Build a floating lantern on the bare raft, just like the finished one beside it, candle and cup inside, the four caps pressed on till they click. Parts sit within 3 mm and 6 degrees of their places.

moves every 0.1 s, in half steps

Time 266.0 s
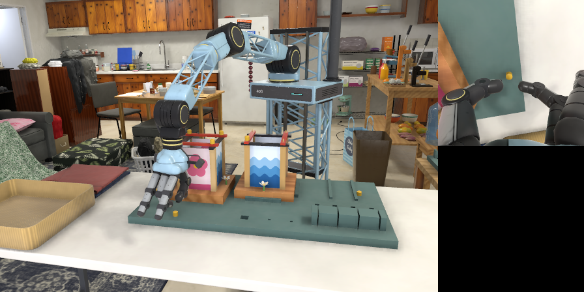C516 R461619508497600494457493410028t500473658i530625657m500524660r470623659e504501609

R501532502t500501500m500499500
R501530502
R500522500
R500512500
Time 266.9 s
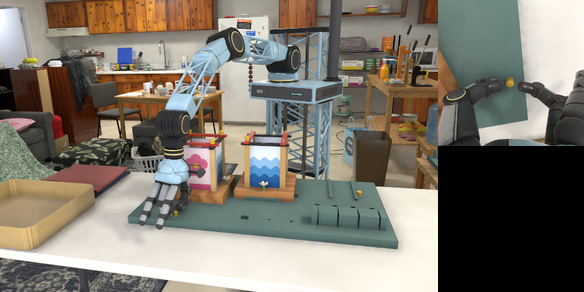C516 R461626508496600493457492410024t500475658i530625657m500522660r470623659e504505608

Rm500495500
Rt500504500m500495500
Rt500504500m500495500
Rm500495500
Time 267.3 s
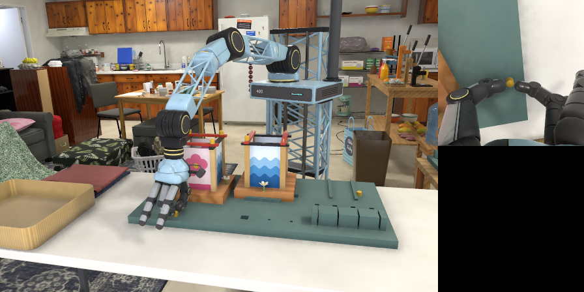C516 R461626508496600493457492410013t500480659i530625657m500516660r470622659e504505608

Rt500504499m500495500
Rt500504499m500495500
Rt500504500m500498500
Rt500500499i500499501m500497498r500502498
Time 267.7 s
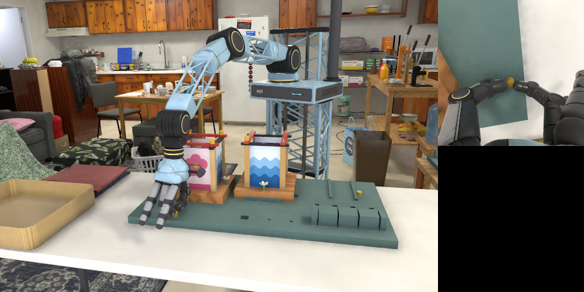C516 R461626508496600493457492410008t500482659i530625657m500514661r470622659e504505608

Rt500501498i500493506m500495496r500498502
Rt500501498r500495504
Rt500503498i500492506m500494497r500493505
R500494500i500492506r500494505
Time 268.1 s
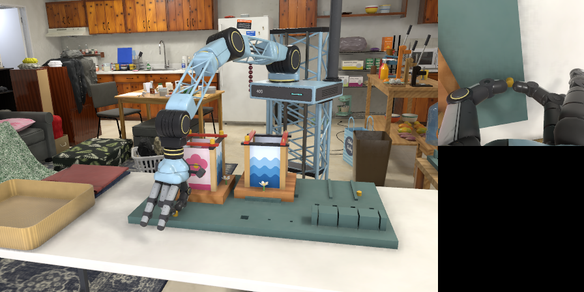C516 R461626508496600493457492410008t500481658i530618663m500513660r470615665e504505608

R500488500i500492506r500497502
R500478500i500492505
R498474501i500492505r500501499
R498476501i500493504
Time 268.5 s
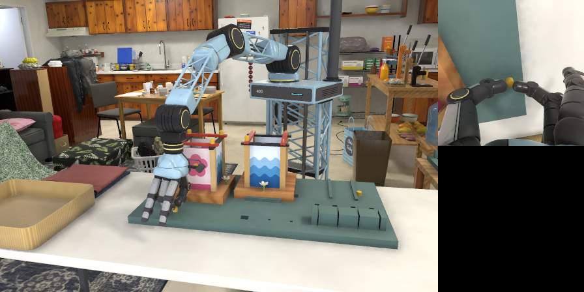C516 R461622508496600493457492410008t500481658i530608669m500513660r470608670e504502608

R500486500i500492504r500503498
R500494500
hold
hold
hold
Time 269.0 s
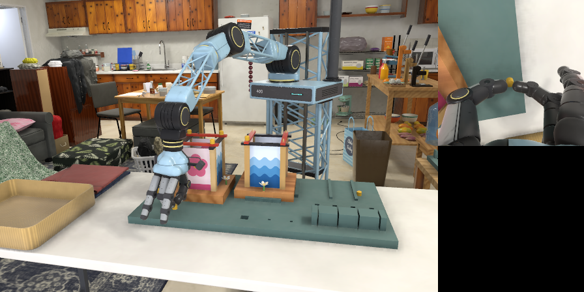C516 R460620508496600493457492410008t500481658i530600673m500513660r470610669e504501609

R500484500
R500464500
R500442500
R501430502
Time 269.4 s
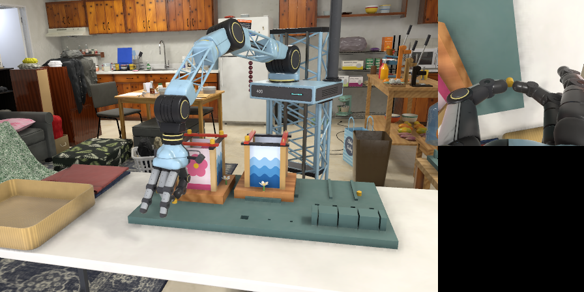C516 R460613508496600493457492410008t500481658i530600673m500513660r470610669e505496610

R504420505
R511412512
R523406525502504499500e506414533
R538406542502506499500e507398544
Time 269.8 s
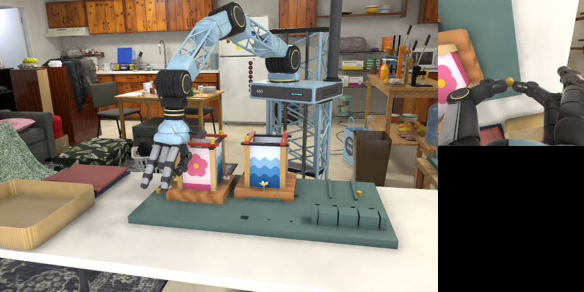C516 R463595511496600493456492411008t500481658i530600673m500513660r470610669e506480615

R550412553502506499500e512392551
R560420560502508499500e521392554
R565428566502510499500
R569434571503510498500
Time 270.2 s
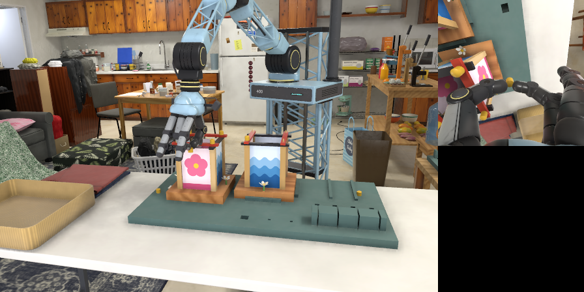C516 R476577523495600492451491413008t500481658i530600673m500513660r470610669e511455627

R572442576503510498500
R575454577503510498500
R577464575502510496500
R575472577502510496500
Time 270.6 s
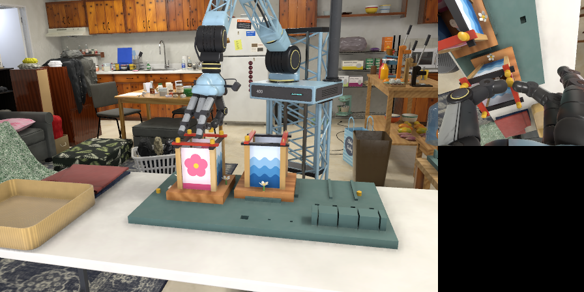C516 R490567538495600493445492417008t500481658i530600673m500513660r470610669e521436639

R575482579503510498500
R576490578503510498500e540448545
R575498577503510498500e539454544
R573504578503510498500e541458540
